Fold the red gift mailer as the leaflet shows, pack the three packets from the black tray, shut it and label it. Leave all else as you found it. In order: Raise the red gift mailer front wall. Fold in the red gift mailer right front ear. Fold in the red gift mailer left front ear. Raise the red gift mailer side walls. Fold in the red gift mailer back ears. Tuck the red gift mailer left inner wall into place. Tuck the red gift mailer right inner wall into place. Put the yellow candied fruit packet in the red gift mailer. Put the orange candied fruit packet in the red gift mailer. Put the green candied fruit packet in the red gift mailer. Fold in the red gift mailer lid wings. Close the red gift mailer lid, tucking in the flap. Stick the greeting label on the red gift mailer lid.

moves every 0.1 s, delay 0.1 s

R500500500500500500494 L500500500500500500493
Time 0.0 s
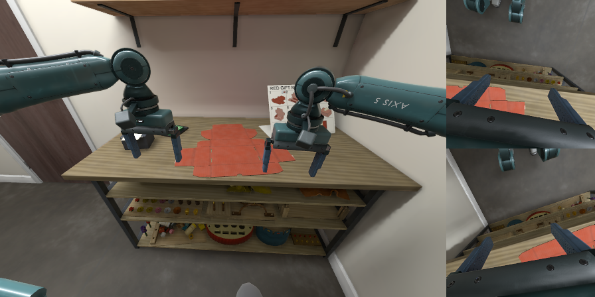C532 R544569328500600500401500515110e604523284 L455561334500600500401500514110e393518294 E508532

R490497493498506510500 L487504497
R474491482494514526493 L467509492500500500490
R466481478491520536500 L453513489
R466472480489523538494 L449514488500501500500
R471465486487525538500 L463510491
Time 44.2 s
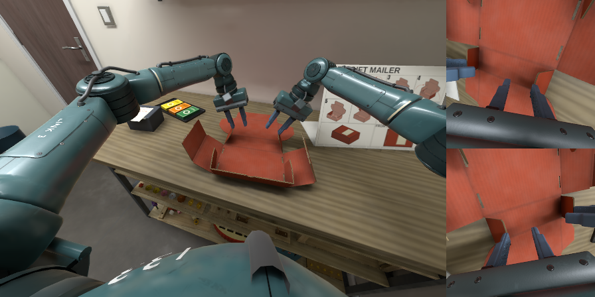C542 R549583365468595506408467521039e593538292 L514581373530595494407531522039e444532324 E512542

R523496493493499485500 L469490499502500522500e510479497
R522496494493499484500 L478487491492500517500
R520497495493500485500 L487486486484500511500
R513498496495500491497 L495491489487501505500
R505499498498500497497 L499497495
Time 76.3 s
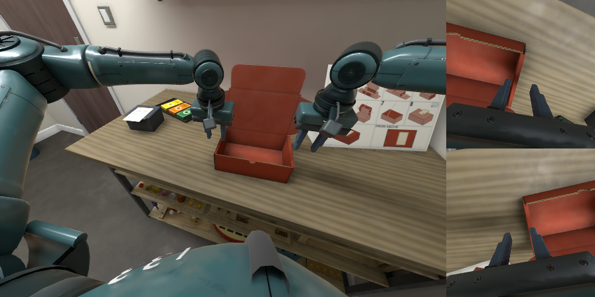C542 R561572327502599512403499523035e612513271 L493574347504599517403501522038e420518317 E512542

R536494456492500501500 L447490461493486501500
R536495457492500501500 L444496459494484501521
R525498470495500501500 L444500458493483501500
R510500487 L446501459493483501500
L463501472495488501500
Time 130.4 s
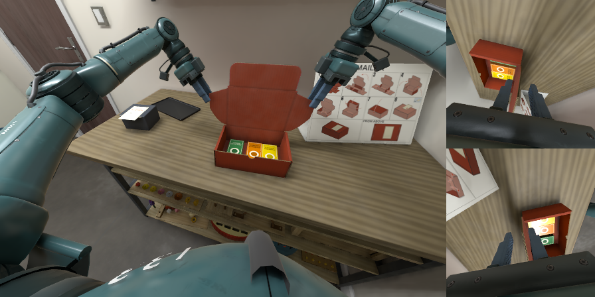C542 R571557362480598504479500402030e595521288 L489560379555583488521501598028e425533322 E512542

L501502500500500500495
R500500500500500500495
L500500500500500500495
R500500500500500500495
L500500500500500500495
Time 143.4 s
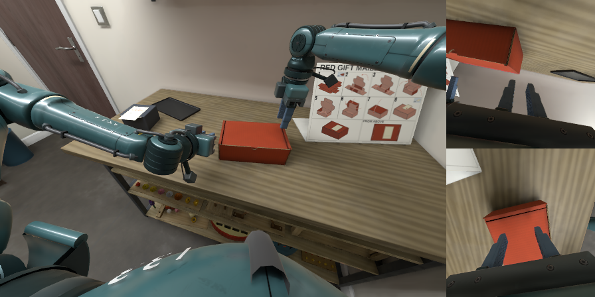C542 R556568360499600499488499401052e585514290 L488574349530542586405500533022e402525310 E512542

R539493515e502505501
R517497506500500500495e500502501
hold
R499501500500500500495
hold
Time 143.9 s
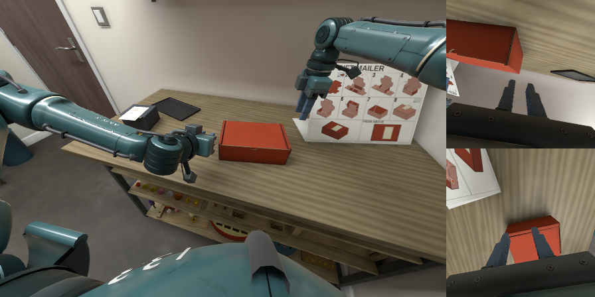C542 R567566363499600500488499401038e586516291 L488574349530542586405500532022e402525310 E512542

R499501500500500499495
hold
R500500500500500500495
hold
R500500500500500500495
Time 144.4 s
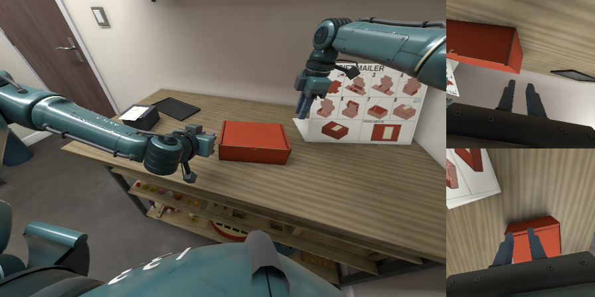C542 R567566363500600500488500401027e586516291 L488574349530542586405500532022e402525310 E512542

hold
hold
L484501506504503506500
L460503515511507516500e457518468
L444505521516510521500e441534449
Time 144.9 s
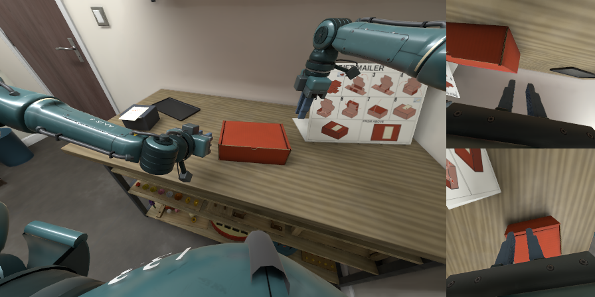C542 R567566363500600500488500401022e585516291 L483574351530540587407492535022e399525308 E512542

R499499500500500500497 L440506523518511523500e444535439
L440505524518511524500e454528436
L441505523518511524500
L440504523518511524500
L441505522517511523500
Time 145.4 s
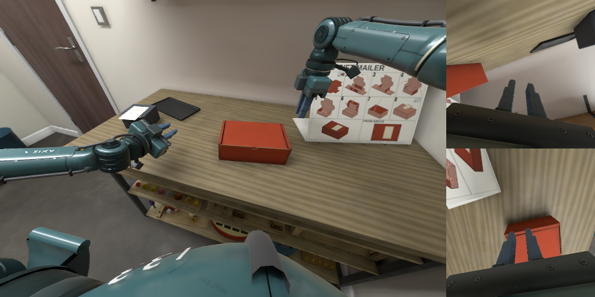C542 R567566363500600500488500401019e585516291 L452577363533525591430442541022e374540278 E512542

L451504518514509519500
L466504512510507514500
L476502509507505510500
L478502509506504509500
L479502509507504509500
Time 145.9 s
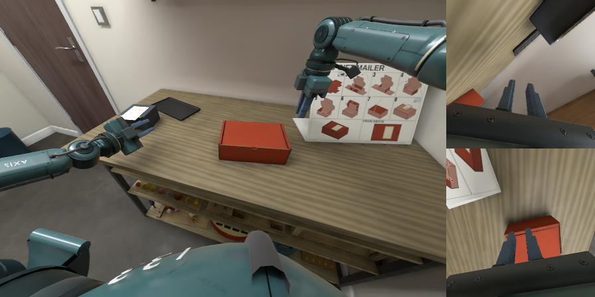C542 R567566363500600500488500401019e585515291 L429579371541516590458416535022e369544262 E512542

L478502508507504509500
L478501508506504508500
L479502508506504508500
L480502508506504509500
L480502508506504509500
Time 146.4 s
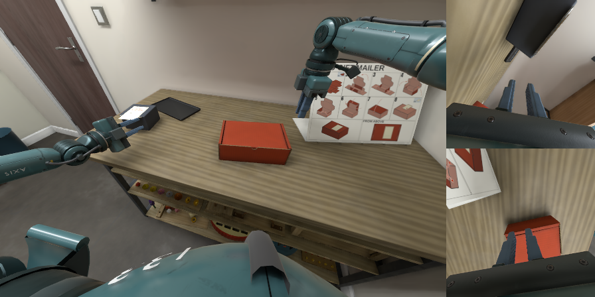C542 R567566363500600500488500401019e585515291 L417580376545513588474407527022e369544262 E512542

L478502508507504509503
L466503513510506513500
L453504518514509518500
L464504514510507515500
L486502505
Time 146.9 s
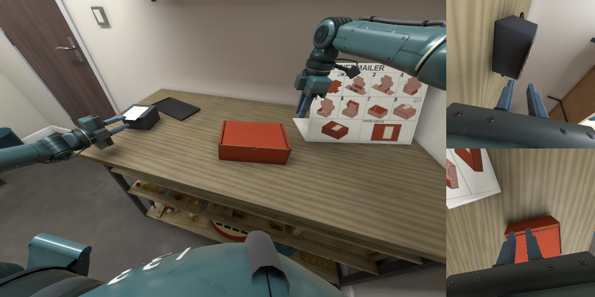C542 R567566363500600500488500401019e585515291 L400582382552509585498401512025e370543267 E512542

R501500500 L498499500501500501500
hold
hold
L501501508500500500497
L502502515500500500494
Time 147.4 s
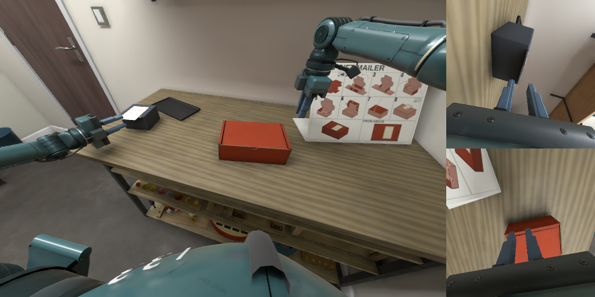C542 R567566363500600500488500401019e585516291 L399582383553509584501401510025e371543269 E512542

L503502516500500500495
L501501512500500500494
L501500507
L501500504500500500496
hold
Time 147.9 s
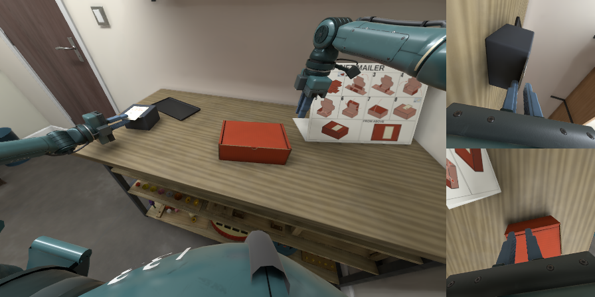C542 R567566363500600500488500401019e585516291 L400582389553509584501401510008e373543277 E512542

L500500501500499500497
hold
hold
hold
L500492498
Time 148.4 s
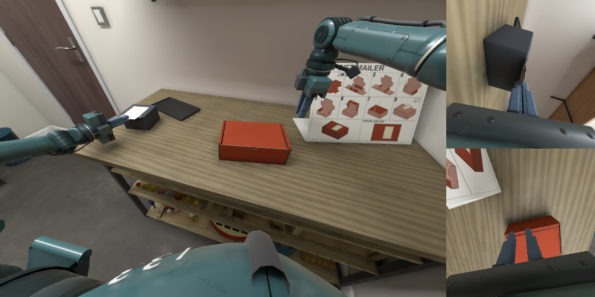C542 R567566363500600500488500401019e585516291 L400582390553509584501400510000e373543277 E512542

L500483497
L499477495
L499477495
L499476494
L499476492
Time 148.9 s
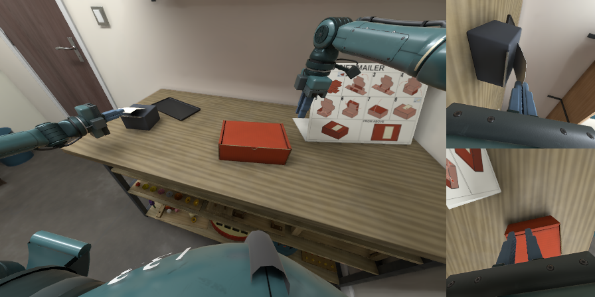C542 R567566363500600499488500401019e585516291 L400572387552509585501401510000e371542270 E512542

L499483495
hold
hold
hold
R493500502501500500500 L526501493
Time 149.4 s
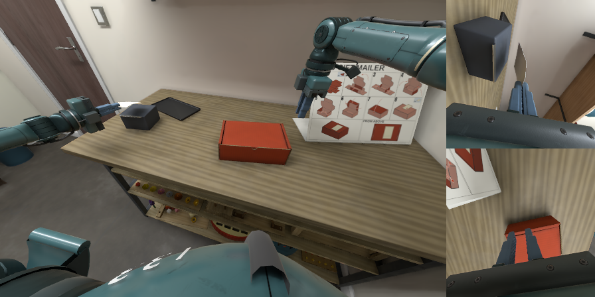C542 R567566363500600500488500401019e585516291 L399567386552509585501401510000e370542267 E512542

R487500503502500500497 L550501487
R486500503 L552500486
R488499503501500500500 L543501488
R489499503501500500497 L538501490
R491500502 L533501492
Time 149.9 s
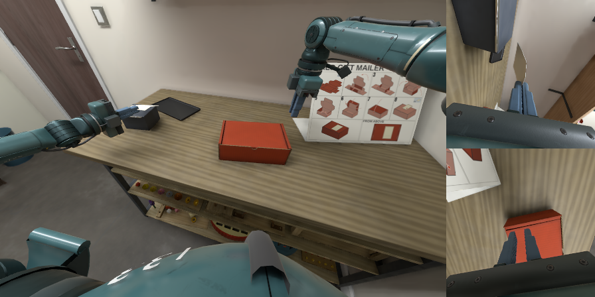C542 R561566365500600502488502401013e583516292 L421568380552509585501401510000e370543265 E512542

R493500502 L528501493
R494500502501500500500 L525501494
R494500502 L524500494
R494500501 L524500493
R493500502501500500503 L528501492
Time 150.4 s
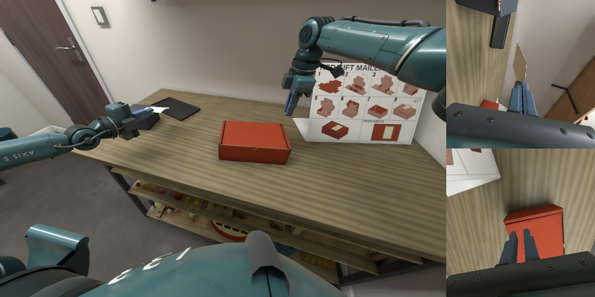C542 R557565366500600503488503401013e580516293 L436568377552509585501401510000e370542267 E512542

R491499502 L534500492
R490499502501499500495 L536500491
R489500503501499500494 L540502490
R486500504501500500500e489498502 L550502487
R484500504501500500500 L558501485499499501500e518493540
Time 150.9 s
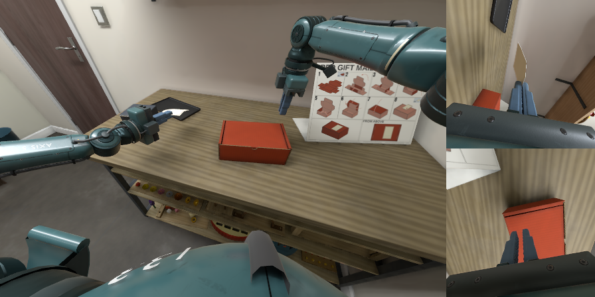C542 R551565367500600505489505401010e576516294 L459568371552509585501400510000e375539279 E512542

R484499504502500500500 L560501484e525494545
R484500504502500500497 L561502484500499500500e533494550
R484499504 L560501485e543493552
R484499504501500500500 L560501485e547495549
R484500504502500500500 L560501485e553498545
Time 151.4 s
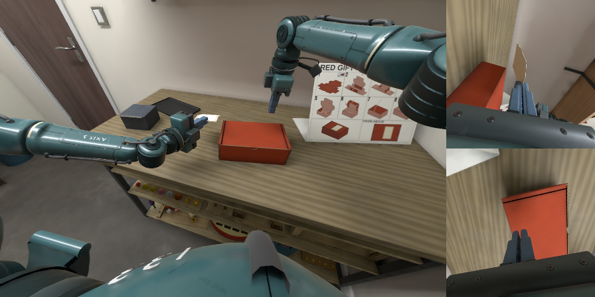C542 R543565369501600508489508401004e571516295 L488569363551509586501401510000e389537300 E512542

R484500504502499500495 L561500484500499500500e558502541
R484499504 L561500484e563501536
R487501504501500500500e489500502 L560501484e565503528
R493505502 L561501484e565507521
R499509501 L550506487e553509513
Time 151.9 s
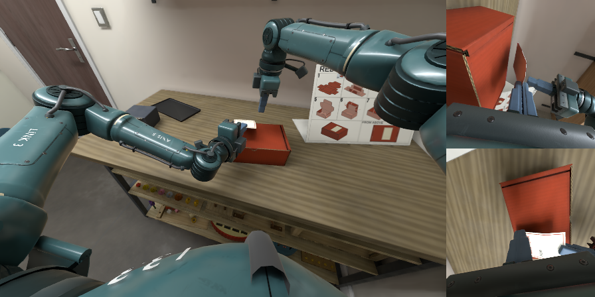C542 R535566372501599510490510401000e564516297 L521570355550509586501401510000e421537321 E512542

R501507500 L525511491
R500508500 L505517495
R499509500 L499521497
R500507500 L500516498
L500508499
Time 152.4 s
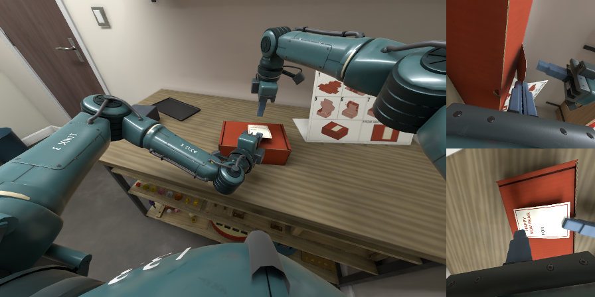C542 R535570372501599510490510401000e564519297 L531577351550509586501401510000e436544324 E512542

hold
hold
L500500500
hold
R500509499
R500527497 L500500501
